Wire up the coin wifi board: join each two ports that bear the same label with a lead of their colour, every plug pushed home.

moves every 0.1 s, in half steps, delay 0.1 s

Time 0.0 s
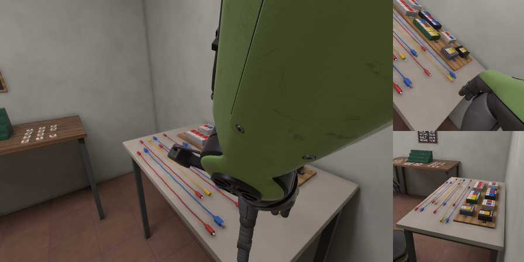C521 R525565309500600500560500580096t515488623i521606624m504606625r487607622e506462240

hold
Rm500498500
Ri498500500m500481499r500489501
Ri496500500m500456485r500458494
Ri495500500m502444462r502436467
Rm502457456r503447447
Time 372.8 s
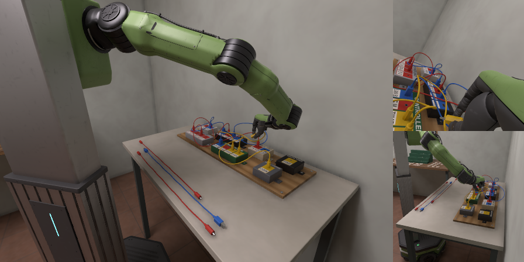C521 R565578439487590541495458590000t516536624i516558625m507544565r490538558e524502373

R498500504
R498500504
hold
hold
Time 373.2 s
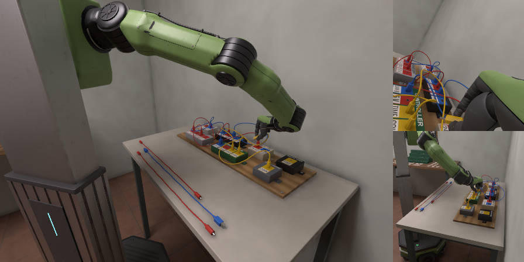C521 R565578437488590541496458591000t516536624i516558625m507544565r490538558e523502371

hold
hold
R523494493498498486500
R550490487494498471500
R576482482489496456500
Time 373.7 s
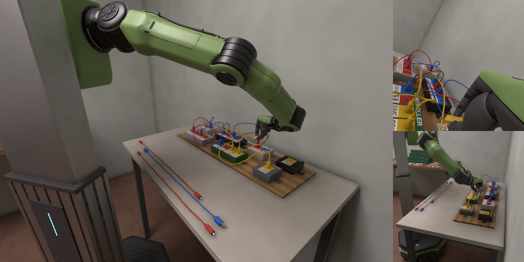C521 R567577436491591541494459591000t516536624i516558625m507544565r490538558e524502372

R592478476487496446500
R599484470486498439500
R592504467483502435500
R569538470482504433500
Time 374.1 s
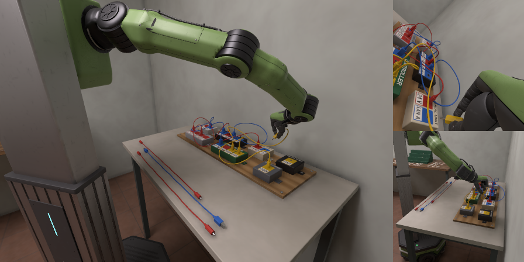C521 R589574430530590532477474594000t516536624i516558625m507544565r490538558e526498374

R542570475481504434500
R517582486482504443500
R501574498483502455500
R497546503490502474500
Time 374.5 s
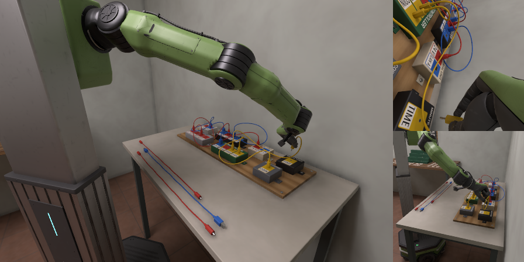C521 R598585425564574521473495596000t516536624i516558625m507544565r490538558e522506372

R497516503
hold
hold
hold
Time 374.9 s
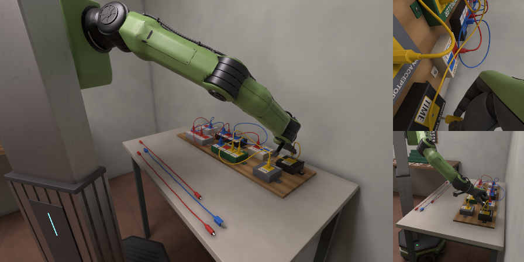C521 R598590426572567518474503597000t516536624i516558625m507544565r490538558e519512371

hold
hold
R498500499
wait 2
R497508501498504499500
R497514503499506497500
R497512503
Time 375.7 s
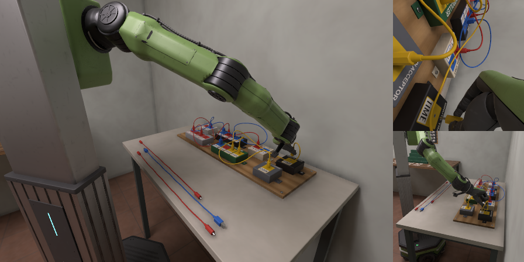C521 R598591426572567516476503597000t516536624i516558625m507544565r490538558e519512371

R497504501500502500500
hold
hold
R500502500500502500500
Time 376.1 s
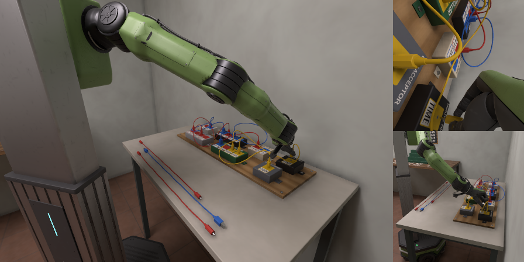C521 R598592426573567515477503597000t516536624i516558625m507544565r490538558e518513371

R499504502
R499506502500504500500
R499508502500506500500
R499510502500506500500
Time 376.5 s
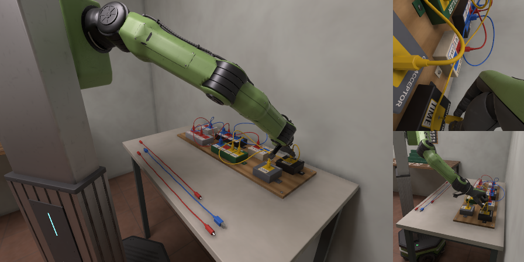C521 R598594426573567513480503598000t516536624i516558625m507544565r490538558e518515371

R499510502501506498500
R500510500500506500500
R500510496500506500500
R500512496500504500500
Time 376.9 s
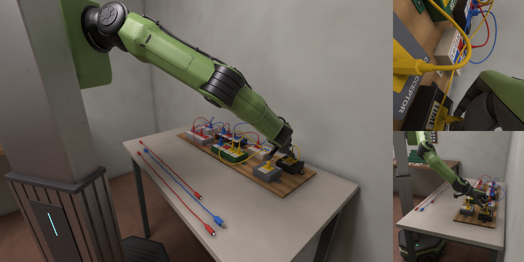C521 R598595426574566510484503599000t515536624i516559625m507544565r490538558e517517372

R502512495500504500500
R502510496
hold
hold
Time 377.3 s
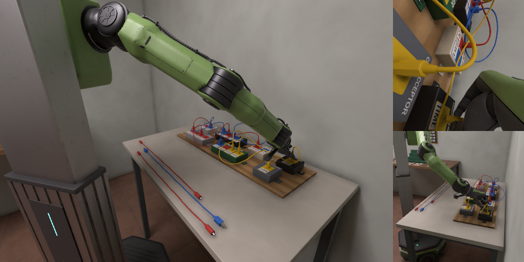C521 R598596426575566509485503599000t514536624i516559625m507544565r490538558e516518372

hold
R499502497t502512496i502488496
R498498499499498502500t501504499i501496499
R500498500t500499500i500501500
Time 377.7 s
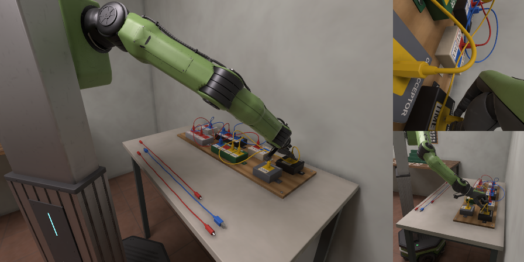C521 R598596426574566509485503599001t515536624i516559625m507544565r490538558e517518372

R500498500t500498500i500502500
R500490500500496500500t500497500i500503500
R502480501502490501500t500496500i500504500
R504474502504486502500t500494500i499505500m500501503r500501504
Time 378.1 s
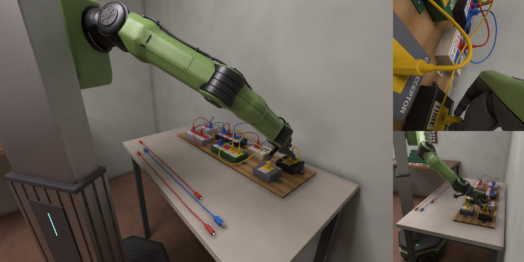C521 R598595426574567511483503598005t515533624i516562626m507544565r490538558e517516372

R504476502504488502500m500500504
R502486501502492501500r500502506
Rm499498505
Rr500501503
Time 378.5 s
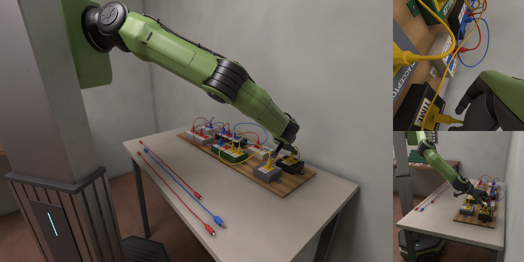C521 R598591426572567518476501597012t515528624i515566626m507544568r490539563e519513372

Rm500499504
Rt501504501i501494500m500501503r500500501
R499504502500502500500t501504500
R497506501t500505500i500494500
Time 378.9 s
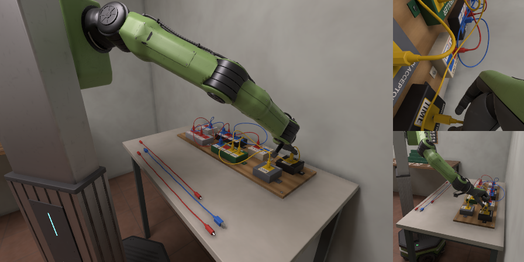C521 R598591427572567518476501597009t515529625i515564626m506543573r490540566e519513372

Rt500505500i500494500
Rt500504500i501494500
Rt500504500i501493500
Rt500505500i501493500
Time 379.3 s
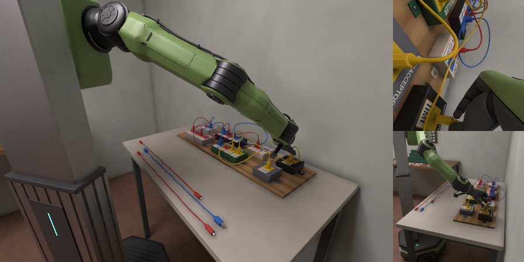C521 R598592427572567517476501597000t515535625i516556626m506543574r490540566e518514372

Rt500502499i500496499
Rt501506498i501493497m500500499r500500499
Rt501508497i501493497m500500497r500500497
Rt501512497i501493498
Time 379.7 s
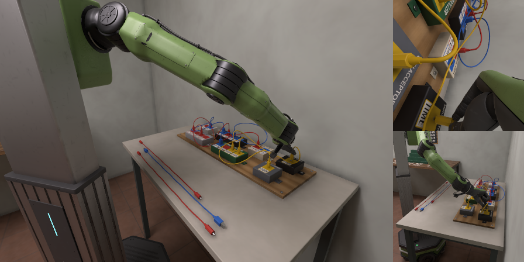C521 R598592427572567517476501597000t515534625i517552626m506543573r490540565e518514372

Ri502491497m500500497r500500497
R501502498500502500500t501513497m500500497r500500497
R502506496500504500500m500500497
R502510495500504500500t501511497m500500497r500500497
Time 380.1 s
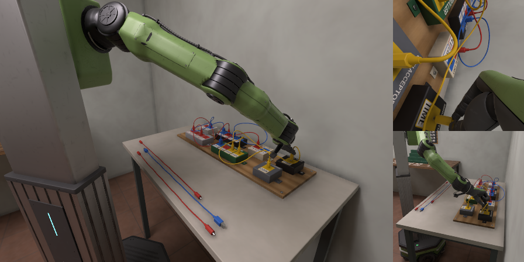C521 R598592427573567517477500597000t515536625i517553626m506543569r490540561e518514372

R501514494500504500500m500500497r500501498
R501516494500506500500m500501498
R501520492m500501500r500501500
R500522489499506502500r500501501
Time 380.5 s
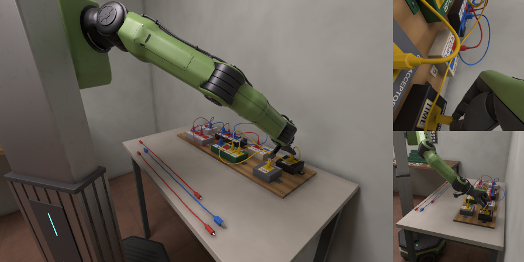C521 R599592427574566515480500598000t514537625i517554626m506544566r490541559e518515372

R501524487497506501500m500500502
R501528487497506501500r500500501
Rr500500501
hold
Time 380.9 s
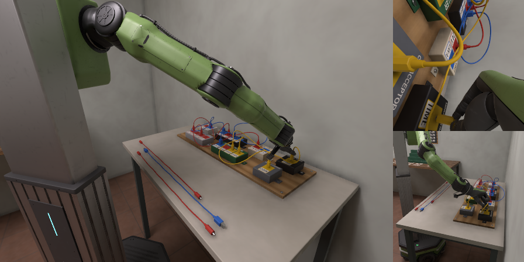C521 R598593426575565514482500598000t514537625i516555626m506544568r490541560e517517373

hold
hold
R502506495499496502500t501509497i501488496m500500501
R503494499499488502500t501504499i501494498m500500502r500499502
R504490502t501496499i500504499m500499504r500499504
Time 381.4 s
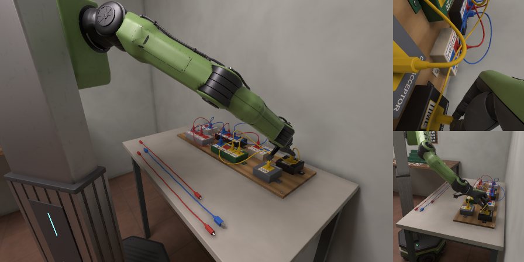C521 R598593426574566515480500598000t515538625i516555626m506544568r490541561e517516372

R502488501500494500500t500491500i499511499m500500505r500499505
R494484499500490500500t499490500i499512499m500500504
R486482496499482502500
R483476494499474502500t500497500
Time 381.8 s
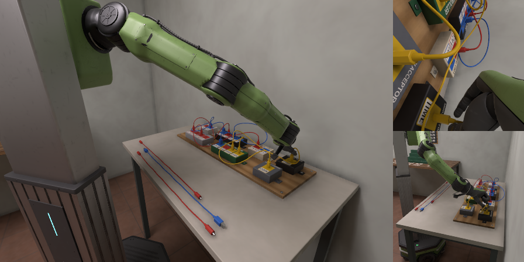C521 R598591426572566521473500596010t515529625i515564625m506544574r490540566e519513372

R480472491501468503500i500501500
R476468491501466503500
R473460492501466507500
R463440503505470528500
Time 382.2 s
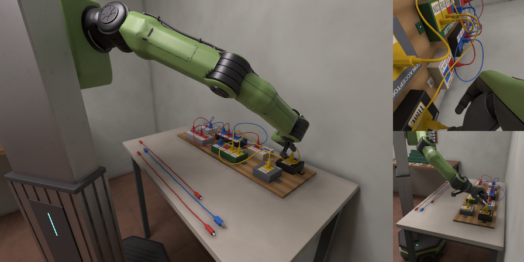C521 R593585425564567537451499587013t515527624i515567625m506544574r490540566e521507371

R452424520505478551500
R441438552503486556500
R431466580501496551500
R426488596501504542500
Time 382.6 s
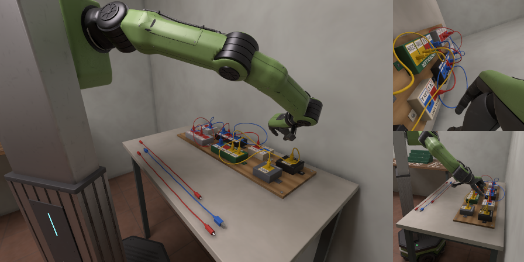C521 R583573430537581546443481580013t515527624i516566625m506544574r490540566e525498374

R425498598500508533500
R423502597503512528500
R421502596504514526500
R416500589504518526500
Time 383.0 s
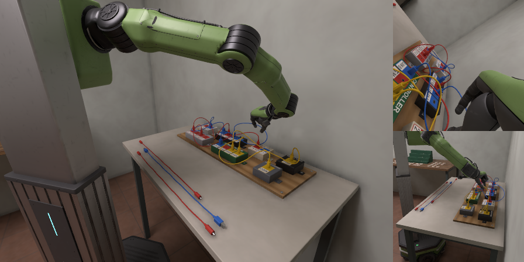C521 R567573451517588545454467582013t515527624i516566625m506544574r490540566e527495376

R411500585504520526500
R404502575505522527500
R398502566506524529500
R391506552506526531500
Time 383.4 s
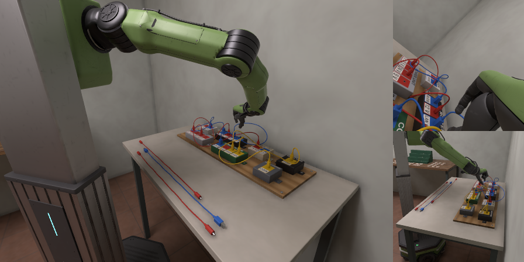C521 R545573470505589546477457587013t515527624i516566625m506544574r490540566e525500374

R384510537506528531500
R382518523505530533500
R381526510502532534500
R387536497501536536500
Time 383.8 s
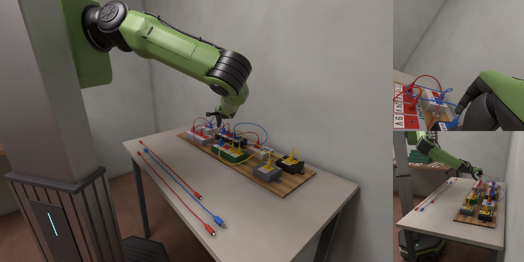C521 R520576477494587549507452587013t515527624i516566625m506544574r490540566e515516367

R393542489500538535500
R405548487497540531500
R418556491493540530500
R433572503490542531500
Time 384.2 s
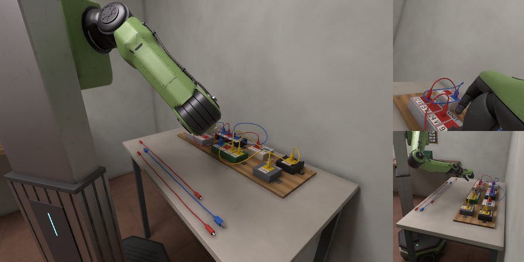C521 R500584476488586550538457582013t515527624i516566625m506544574r490540566e498533361

R446578513488540532500
R468552512490524522500
R488520503
hold
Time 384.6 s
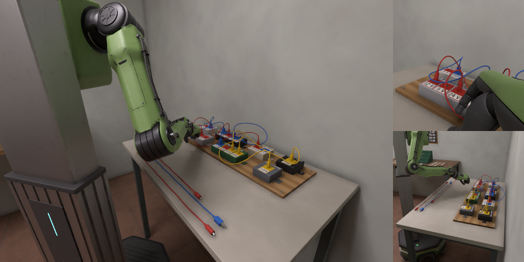C521 R489597478483586548565473571013t515527624i516566625m506544574r490540566e472550365

hold
R501498498500500500500
hold
R500500500 B499500503
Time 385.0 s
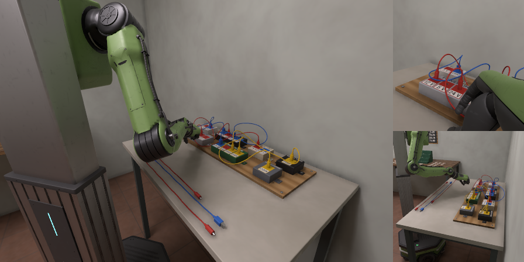C521 R489598477483586548566474571013t515527624i516566625m506544574r490540566e472550365

B497500514
B493500531
R497498501 B489500547
B486499559
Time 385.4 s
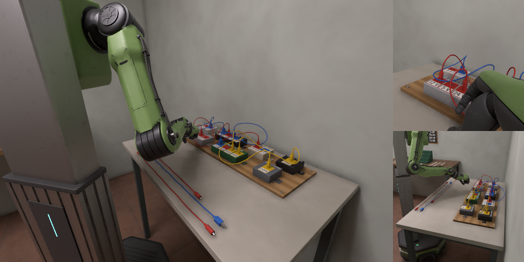C521 R483598480480586547561474574013t515527624i516566625m506544574r490540566e473550368

B485499567
B484499571
B483499572
B484499569
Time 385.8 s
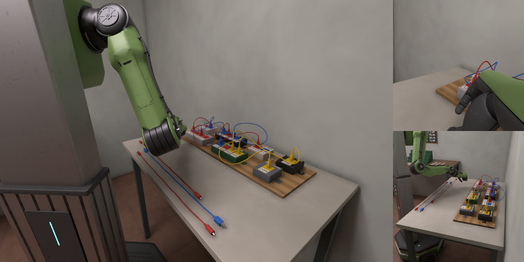C521 R464598488472586542546474585013t515527624i516566625m506544574r490540566e476551376

R498500499 B486499562
B488499551
B491499538
B495500522
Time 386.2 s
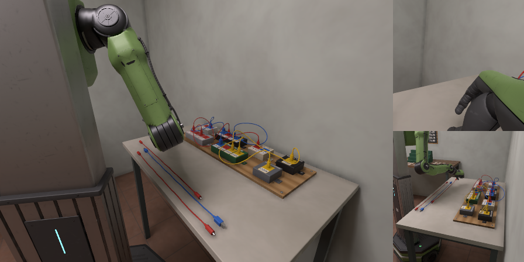C521 R447598492465586537532474591013t515527624i516566625m506544574r490540566e477551382

R503500499
hold
hold
R500500500
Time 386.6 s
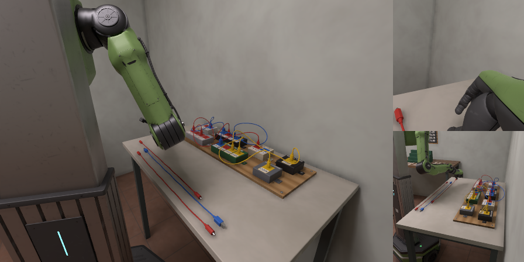C521 R443598492464586535528474592013t515527624i516566625m506544574r490540566e478551384

hold
hold
hold
R484486506499504506500
R465472510499508513500
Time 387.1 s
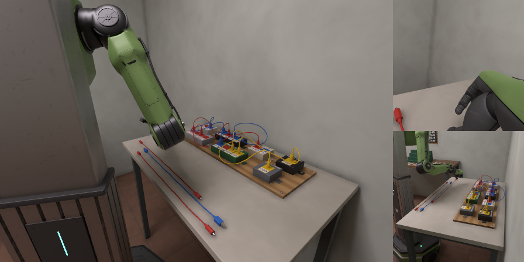C521 R444598492464586535528474592013t515527624i516566625m506544574r490540566e478550384

R442460517496512518500
R425458521495514522500
R412470524495514526500
R409494522491514529500
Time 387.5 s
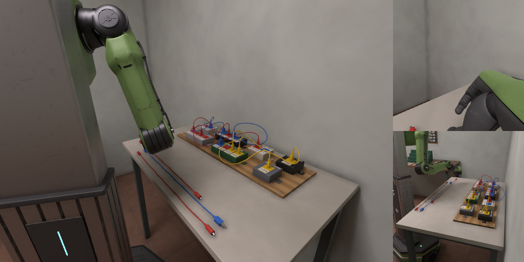C521 R432590496457582537538480590013t515527624i516566625m506544574r490540566e466556385

R425532516488512525500
R448564507486510520500
R474574499489510515500
R493562497494508513500
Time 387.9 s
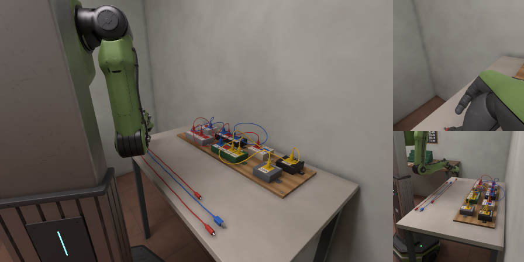C521 R417596499446576535549495587013t515527624i516566625m506544574r490540566e446561388

R499536497499506508500
R501512498
hold
hold
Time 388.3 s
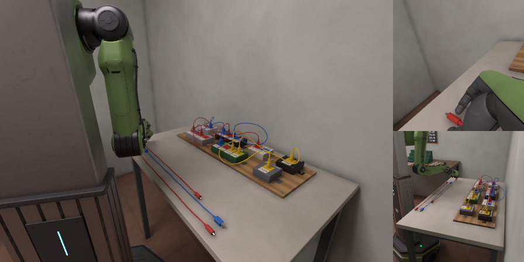C521 R415604499442574536553500585013t515527624i516566625m506544574r490540566e445561389

hold
hold
R502502501
hold
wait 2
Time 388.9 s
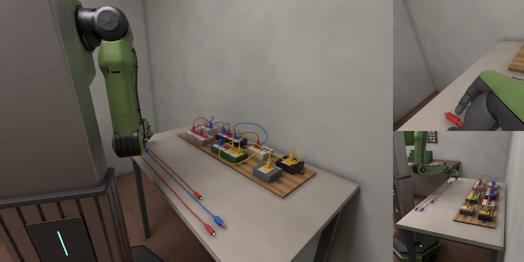C521 R416604499443574536553500585013t515527624i516566625m506544574r490540566e445561389

R499506513
R499512526
R499518532
R498520530498500499500
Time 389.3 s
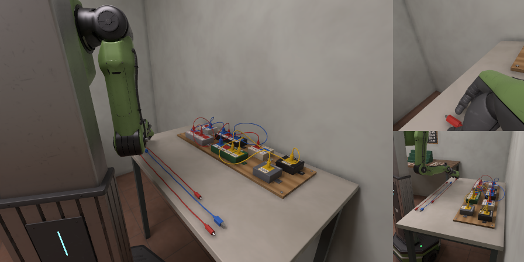C521 R415607503443574536553500585013t515527624i516566625m506544574r490540566e445562393

R499520517
R500520504
R501518498
R500512500
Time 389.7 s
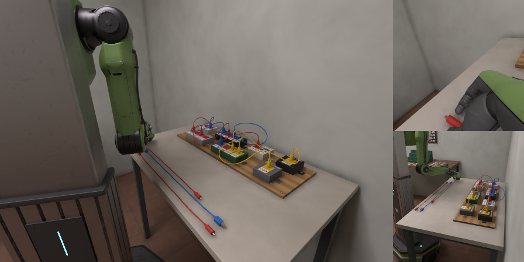C521 R415611505443574535553500585013t515527624i516566625m506544574r490540566e444562396

R500508500
R500506500
Rt499500500
Ri499500500
Rt498500500
hold
Rt499504500i500497500
Rt499505500i500496500
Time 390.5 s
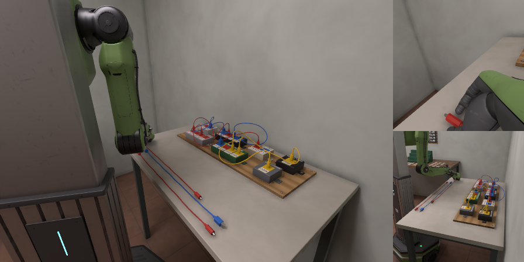C521 R415611505443574536553500585013t516527624i515566625m506544574r490540566e444562396

Ri500495500
Rt499505500i500495500
Rt499505500i501494500
Rt499505500i501494500
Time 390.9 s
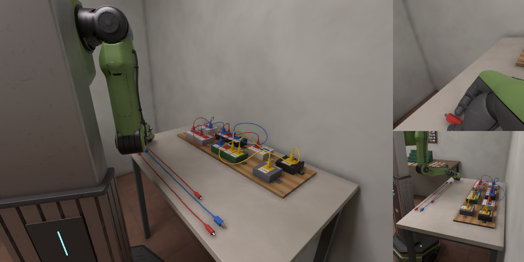C521 R415611506443574536553500585007t516531625i515564626m506544574r490540566e444562396

Rt499506500i501493500
Rt499505498i500495498
Rt499511496i501489496m500500498r500500498
Rt500517493i502483493m500500497r500500497
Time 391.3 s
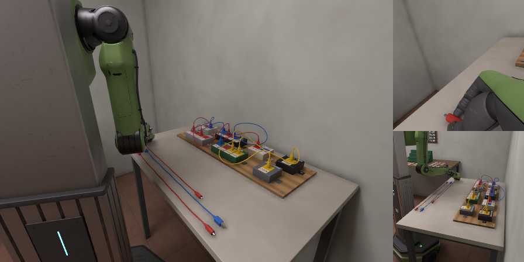C521 R415611505443574536553500585003t516534625i516560626m506544574r490540566e444562396

Rt501518493i503482493
Rt501517494i503482493m500500497r500500497
Rm500500497r500500497
Rt501515495m500500497
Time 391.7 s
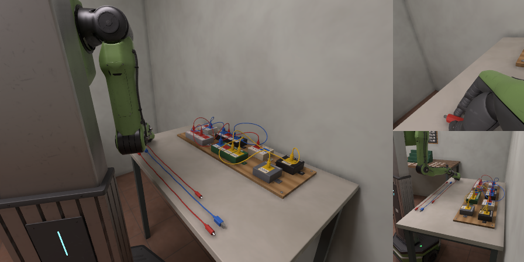C521 R415611506443574536553500585000t516536624i516560626m506544569r490540561e444562396

Rm500500497r500500497
hold
Rm500500497r500501497
hold
hold
Rm500500498r500498500
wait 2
Rr500498501
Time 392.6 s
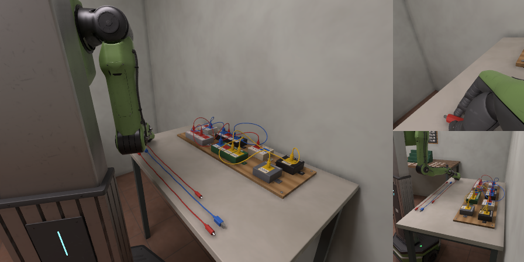C521 R415611506443574536553500585001t516536624i516560626m507544564r490539558e444562396

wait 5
R499496497
R501482498499498497500
R502452501504494491500
R508428506507486479500
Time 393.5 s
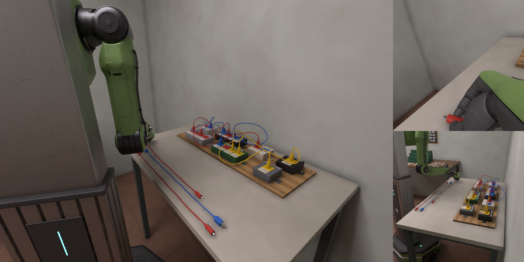C521 R415609505444575535552499585001t515536624i516559626m507544564r490538559e444562395

R531416519509480465500
R558416533510476454500
R579432543508478449500
R592450548504482447500
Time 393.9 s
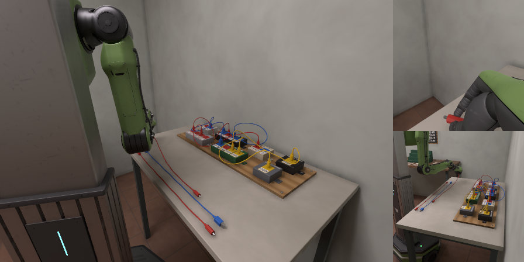C521 R425592510461586533536481591001t515536624i516559625m507544564r490538559e455561401

R598464551502486448500
R599468552501488450500
R602472551500490452500
R606474548500490452500
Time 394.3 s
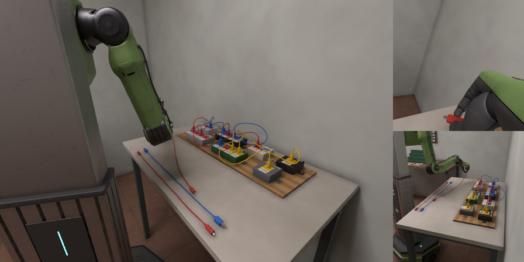C521 R443586519487594532519471594001t515536624i516559625m507544564r490538559e466559411

R607476544499492453500
R608478543497492454500
R609478541497492454500
R610478539495492454500
